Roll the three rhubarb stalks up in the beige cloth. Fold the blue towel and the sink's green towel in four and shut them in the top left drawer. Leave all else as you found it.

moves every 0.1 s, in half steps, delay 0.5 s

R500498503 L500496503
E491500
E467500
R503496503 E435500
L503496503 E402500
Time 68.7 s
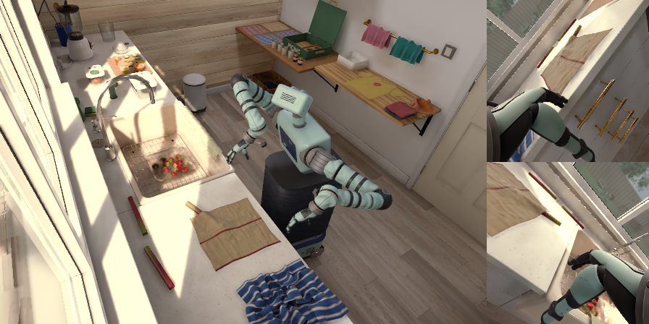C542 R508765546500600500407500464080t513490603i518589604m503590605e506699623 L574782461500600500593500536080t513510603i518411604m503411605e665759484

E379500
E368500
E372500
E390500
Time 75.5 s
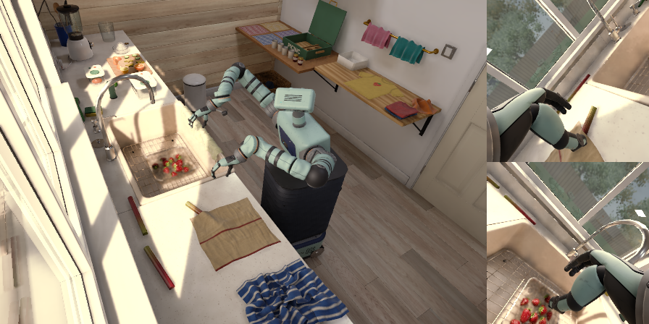C542 R454748591476597490410474465050t512508604i518571605m503571605e505710676 L488748502476596490590526534050t512492604i518429605m504429605e584717474

E437499
E405498
E382497
E374497
E381497
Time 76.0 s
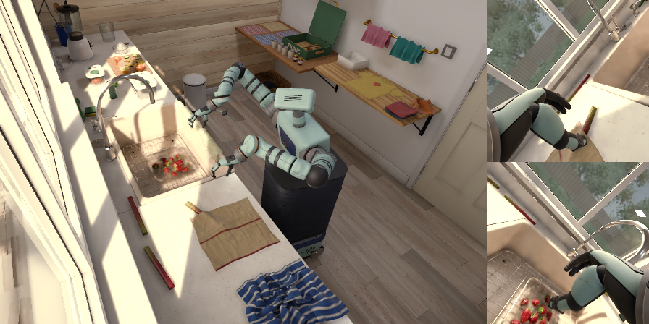C542 R454748590476597490410474465050t512508604i518571605m503571605e505710676 L488748502476596490590526534050t512492604i518429605m504429605e584717475

E404498
E439499
hold
hold
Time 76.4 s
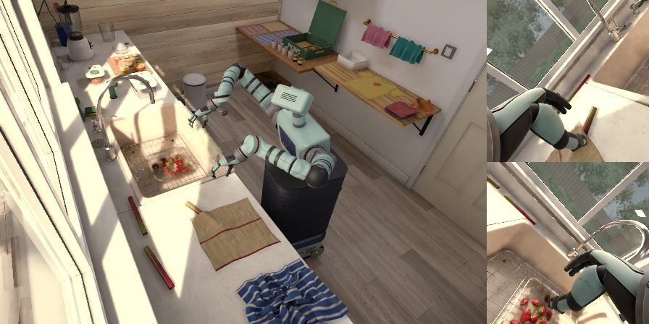C542 R454748590476597490410474465050t512508604i518571605m503571605e505710676 L488748502476596490590526534050t512492604i518429605m504429605e584717475

hold
hold
hold
hold
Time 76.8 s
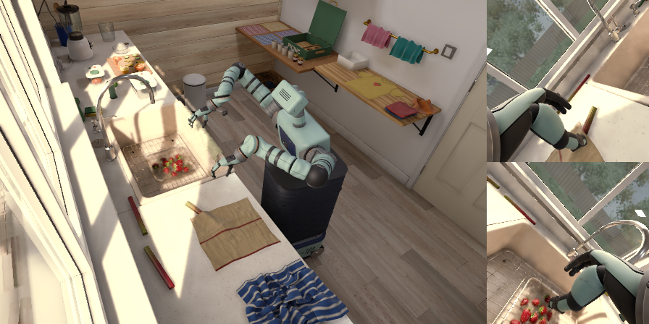C542 R454748591476597490410474465050t512508604i518571605m503571605e505710676 L488748502476596490590526534050t512492604i518429605m504429605e584717475

hold
L504496500
L506492496500498500500
L506486490499498502500
L508480484497496503500e510492502
L513474477496494505500e518484503
L518468470495494507500e525484501
L523464464495492509500e532482501
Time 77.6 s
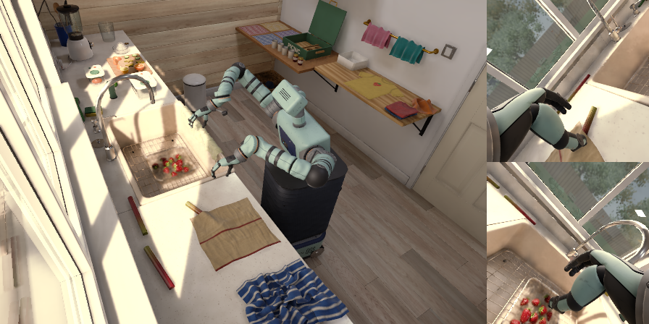C542 R454748591476597490410474465050t512508604i518571605m503571605e505710676 L489748502476596490590526535050t512492604i518429605m504429605e585717474

L525462458495490509500e534484500
L529456453496490509500e540484501
L535454447500488511500e546488498
L539456444501486513500e549494495
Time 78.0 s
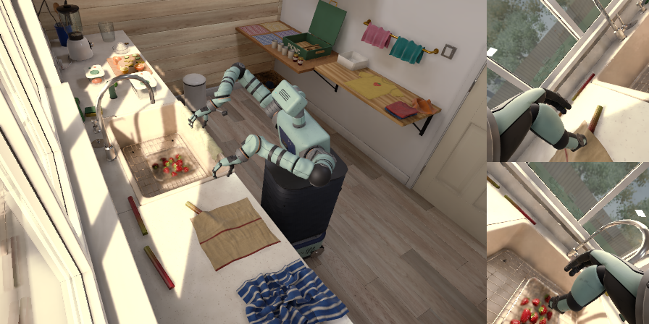C542 R454748590476597490410474465050t512508604i518571605m503571605e505710676 L490743497473595487588530537050t512492604i518429605m504429605e589714474

L541458443503488514500e552500494
L545464444506490513500e552508492
L544468446509490514500e550514492
L541474449513490516500e547520488
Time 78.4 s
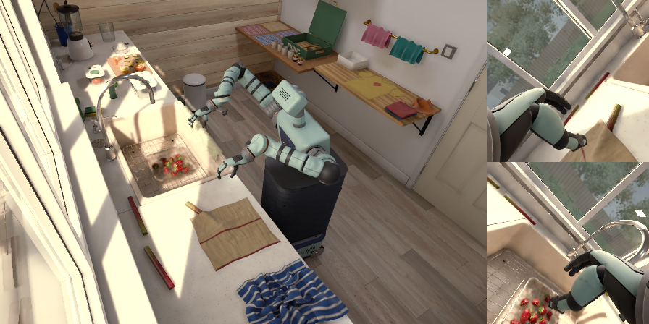C542 R454748591476597490410474465050t512508604i518571605m503571605e505710676 L496735487467593483583537542050t512492604i518429605m504429605e600711474

L536484456517494517500e540530485
L528492466520498516500e532536483
L517500479520502514500e521540480
L505506491522508515500e510542480
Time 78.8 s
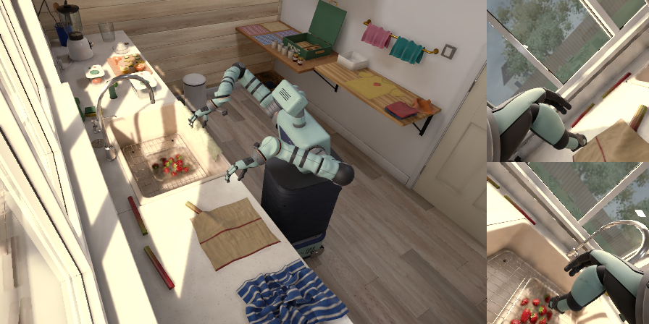C542 R454748590476597490410474465050t512508604i518571605m503571605e505710676 L505727474459590483574543551050t512492604i518429605m504429605e612713472

L494512504523512513500e498542478
L483518515522512511500e484538481
L474526522519512505500e469540480
L466534528516512498500e455540478
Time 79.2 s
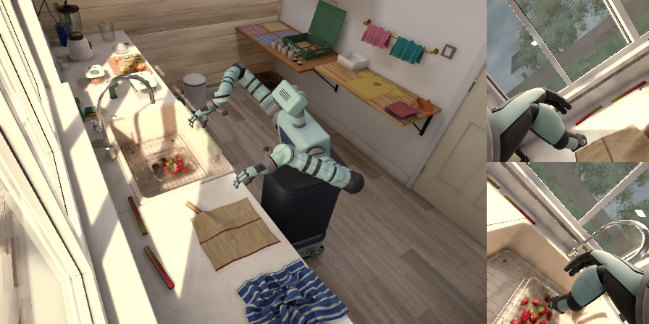C542 R454748590476597490410474465050t512508604i518571605m503571605e505710676 L511724465448585494567544559050t512492604i518429605m504429605e620722467

L457540535512510492500e441536480
L450544541506510490500e430524486
L448542551499512487500e428514492
L450536558493512484500e425500499
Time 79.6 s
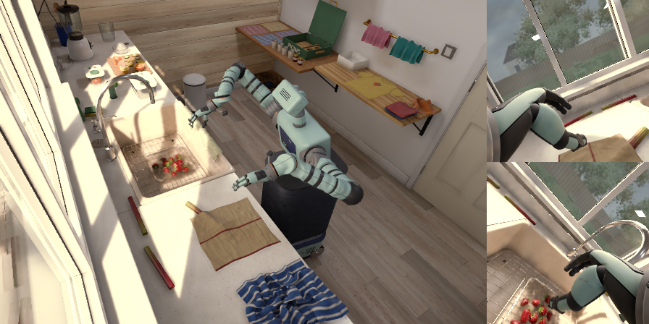C542 R454748590476597490410474465050t512508604i518571605m503571605e505710676 L508728467441580513568540561050t512492604i518429605m504429605e617732462

L454528564489510483500e425488505
L458522563487510484500e429480511
L464514561482510486500e433470517
L472510556479508488500e443468519
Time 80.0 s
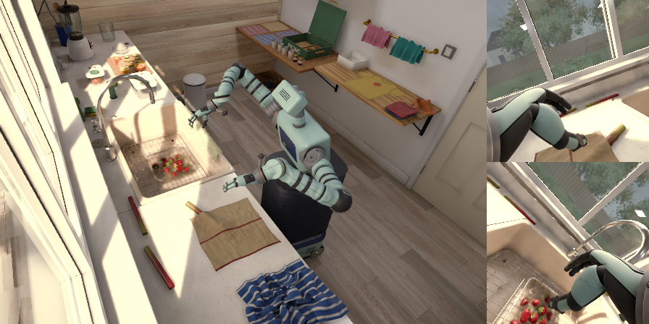C542 R454748590476597491410474465050t512508604i518571605m503571605e505710676 L497738475448582524576531557050t512492604i518429605m504429605e603737459

L479504550478508489500e451464522
L482502540478506491500e458460525
L488498532477504493500e464458527
L493494525479502494500e474462524
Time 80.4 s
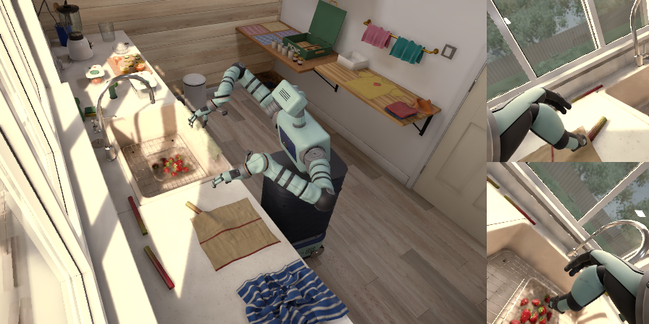C542 R454748590476597491410474465050t512508604i518571605m503571605e505710676 L487745488461590520584526548050t512492604i518429605m504429605e588732461

L494492517482500495500e477470521
L495492513484500496500e480476518
L498494510486500497500e485480516
L500494504490500498500e491486512
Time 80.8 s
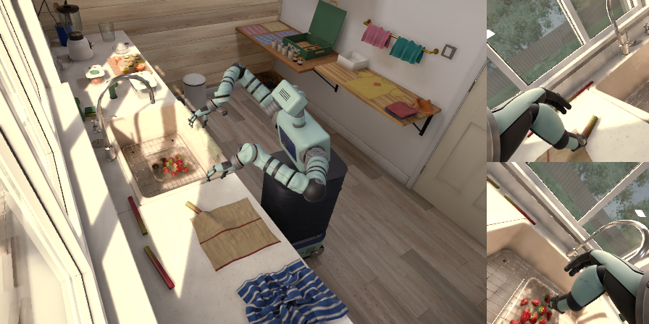C542 R454748590476597490410474465050t512508604i518571605m503571605e505710676 L482747498469595506588526539050t512492604i518429605m504429605e579723467

L501494503
hold
hold
hold
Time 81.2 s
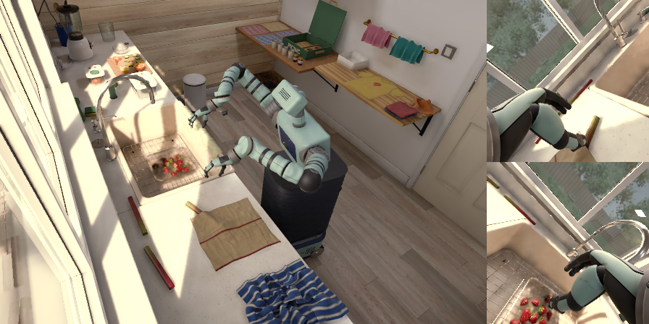C542 R454748591476597490410474465050t512508604i518571605m503571605e505710676 L480746501473596493589528535050t512492604i518429605m504429605e576716471

hold
R505500498497500497500
R514502491489502489500e500496496
R522504483481504482500e499496497
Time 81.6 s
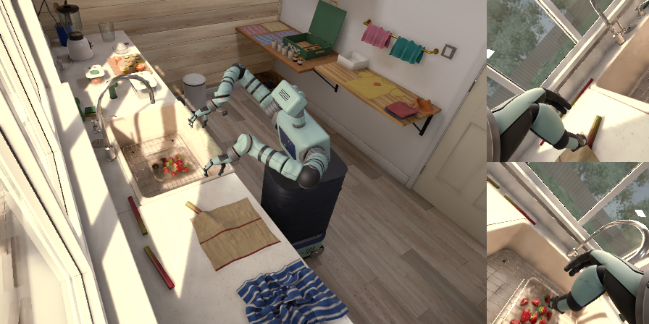C542 R454748590476597490410474465050t512508604i518571605m503571605e505710676 L480746501473596490589529534050t512492604i518429605m504429605e576715472

R532506474473504475500e496502499
R541508466464506465500e496506499
R547504460457508456500e496506499
R554496454450512446500e496506500
R560484450445518436500e496506500
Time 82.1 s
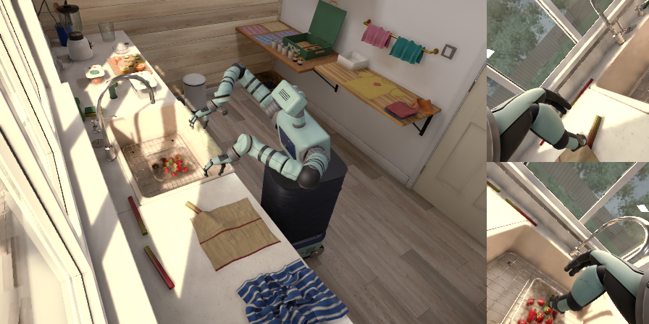C542 R457749588483597483408478468050t512508604i518571605m503571605e505710676 L480746501473596490589529534050t512492604i518429605m504429605e576715472

R563474449441522426500e496508500
R559460448436526415500e495510502
R552442449433532406500e495510502
R541428456433536397500e496508500
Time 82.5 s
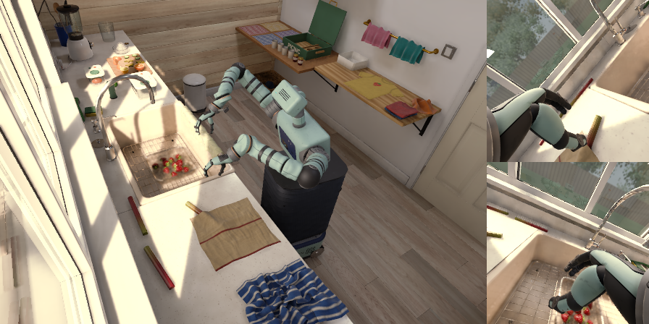C542 R468750578512587453402502478050t512508604i518571605m503571605e505710676 L480746501473596490589529534050t512492604i518429605m504429605e576715472

R523420464434540387500e495510502
R501414475434544378500e495510502
R479418488436546372500e494512504
R459426501436546366500e492516503
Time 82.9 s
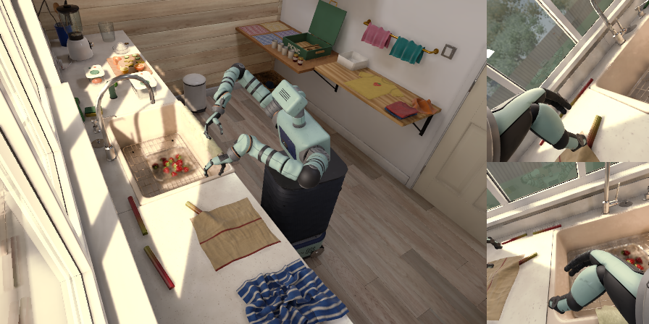C542 R481740565539537416417553485050t512508604i518571605m503571605e505712677 L480746501473596490589529534050t512492604i518429605m504429605e576715472

R440438511436546362500
R424456520434548359500
R413474526433550358500
R412496533432550360500
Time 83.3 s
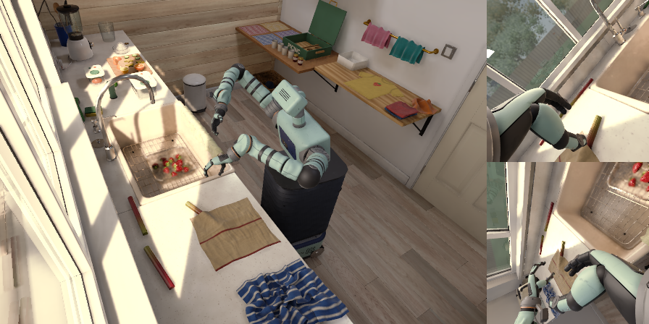C542 R480720559507465406481591465050t513508604i518571605m503571605e504713678 L480746501473596490589529534050t512492604i518429605m504429605e576715472

R419518537430552366500
R434536539431554373500
R451550539437552381500
R466558538439554391500
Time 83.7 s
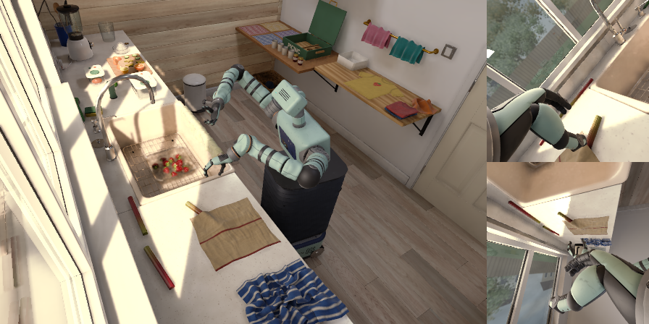C542 R461710564429461441541545421050t513508604i518571605m503571605e504714678 L480746501473596490589529534050t512492604i518429605m504429605e576715472

R482560536445554404500
R496558533453552416500
R504554527460550425500
R513548522467546436500
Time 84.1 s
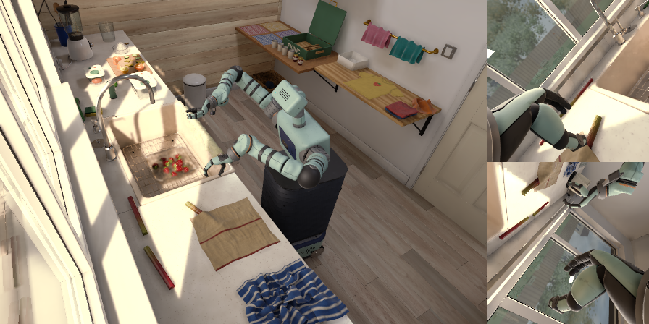C542 R444721573407530481508466406050t513508604i518571605m503571605e501715675 L480746501473596490589529534050t512492604i518429605m504429605e576715472

R516540519475540448500
R517530517482534459500
R516522515485528466500e493504491
R513516509490520477500e492508493
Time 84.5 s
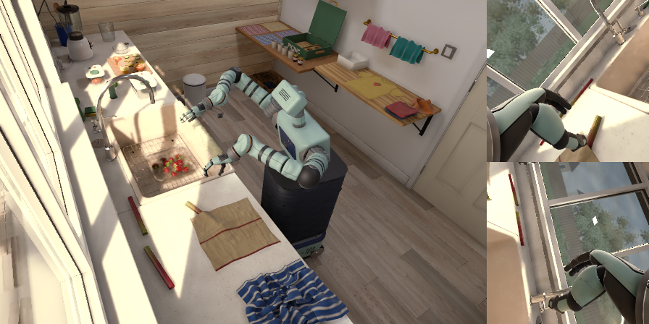C542 R443736581440579492444450433050t513508604i518571605m503571605e500716673 L480746501473596490589529534050t512492604i518429605m504429605e576715472

R509510505494512487500
R505504504498506493500
R504496501
hold
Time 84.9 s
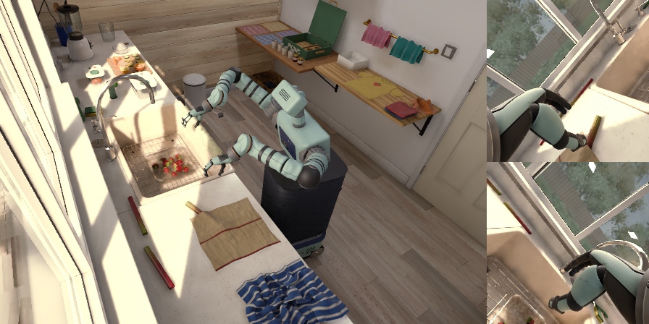C542 R447744585467594490415466460050t512508604i518571605m503571605e499715672 L480746501473596490589529534050t512492604i518429605m504429605e576715472

hold
hold
hold
hold
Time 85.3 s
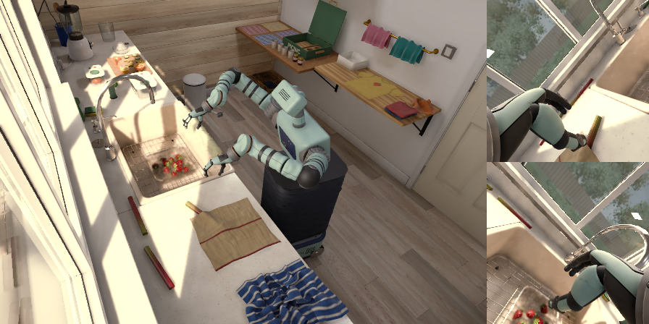C542 R448746585473596489411471466050t512508604i518571605m503571605e499715671 L480746501473596490589529534050t512492604i518429605m504429605e576715472

R504494501
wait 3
B503503502
B510510506
B518520512
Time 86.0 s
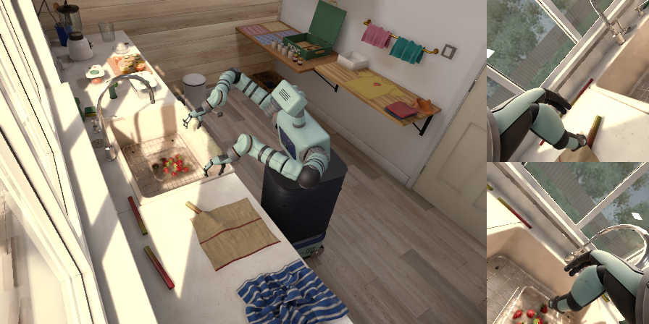C542 R448746585473596489411471466050t512508604i518571605m503571605e499715671 L480746501473596490589529534050t512492604i518429605m504429605e576715472

L498504488500500500500 B526530518
B533538522
B538542525
B540544527
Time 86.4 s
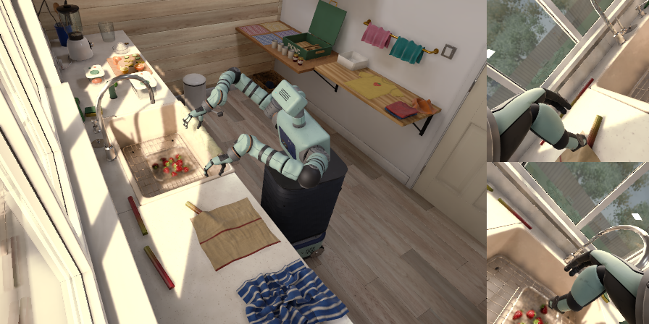C542 R448745583473596489411471465050t512508604i518571605m503571605e497715668 L480745499473596489589529535050t512492604i518429605m504429605e575715469

B539544527
B537542524
B532536521
B525528518
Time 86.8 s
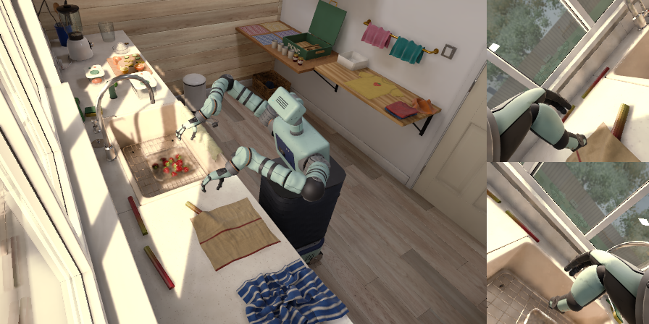C542 R441746551474596488413471459050t513508604i518571605m503571605e486715640 L479746469474596488587529541050t512492604i518429605m504429605e577716447

B518520513
B509510506
hold
hold
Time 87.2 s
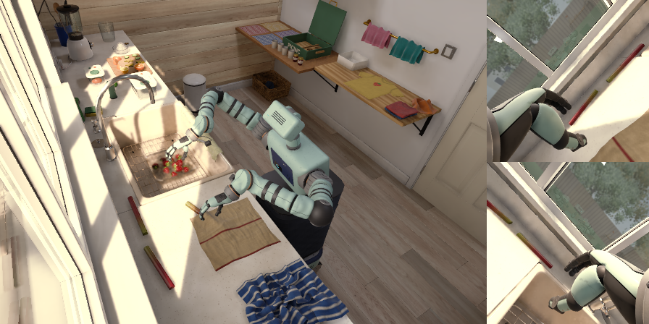C542 R437746515475596486417471453050t513508604i518571605m503571605e475715609 L481746437475596486583529547050t512492604i518429605m504429605e580715423

hold
hold
hold
hold
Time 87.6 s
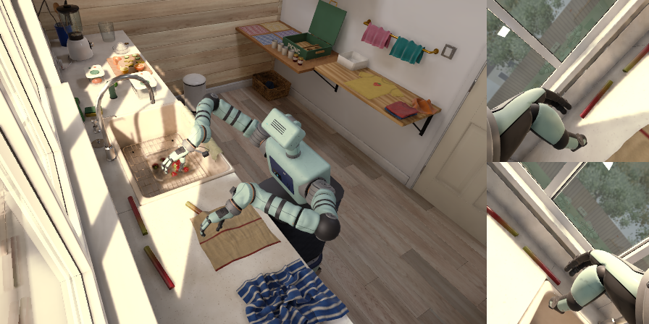C542 R437746505475596485418471451050t513508604i518571605m503571605e472715599 L483746427475596485582529549050t512492604i518429605m504429605e582715415

hold
hold
hold
R483512482501500498500t500501500i500499500m500499500 L475512494501498498500t500498500i500501500m500501500
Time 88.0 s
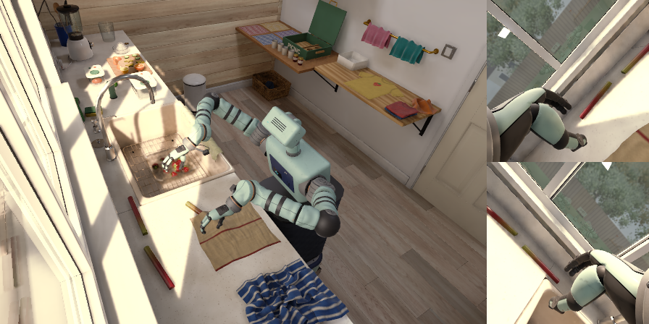C542 R436746505475596485418471451050t513508604i518571605m503571605e472715599 L483746428475596485582529549050t512492604i518429605m504429605e582715415

R462526463503500495500t500505500i500495500m500495500 L445526486503494495500t500494500i500505500m500505500
R447538452504502493500 L425538481504492493500
R441540446504502493500t500505500i500495500m500495500 L418540481506492494500t500496500i500505500m500505500
R441540443504502493500t500505500m500499500 L415540482506492494500t500495500m500501500
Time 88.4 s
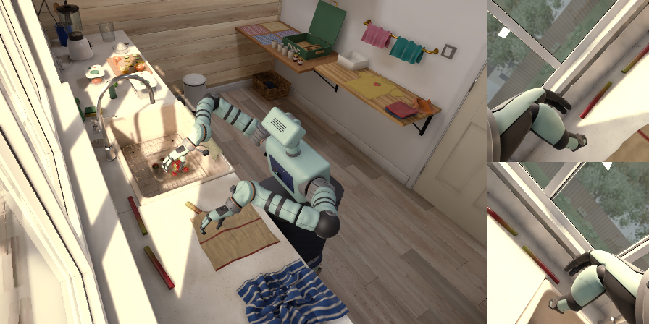C542 R437746506475596485418471451050t512508604i518571605m503571605e472715599 L483746428475596485582529549050t512492604i518429605m504429605e582715415

R441542443504502493500t501517497i500489498m500495499 L414542481504490493500t501484497i500510498m500504499
R441544446503500495500t500503500i500497500m500499500 L416544480503490495500t500497500i500503500m500501500
R444544450502500497500t500498500i500501500 L422544479504492498500t500503500i500499500
R450542458502502497500 L435540480501496498500
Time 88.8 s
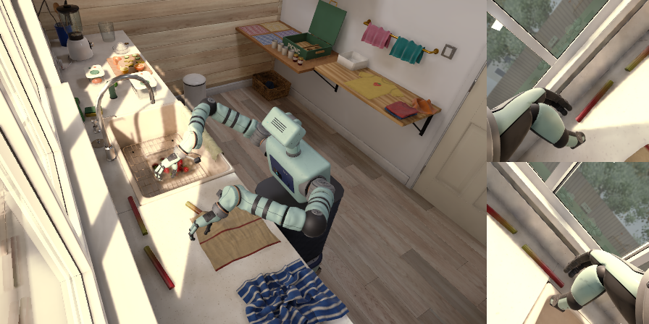C542 R426754495480597488416477451041t513512605i518566605m504566605e468719587 L467754424481597487581523554040t513487604i518434605m504434605e567719419

R458538465 L448538482500496500500
R468534476 L463534485500498500500
R474532485499500502500 L473532486
R478530487t500499500 L478530487
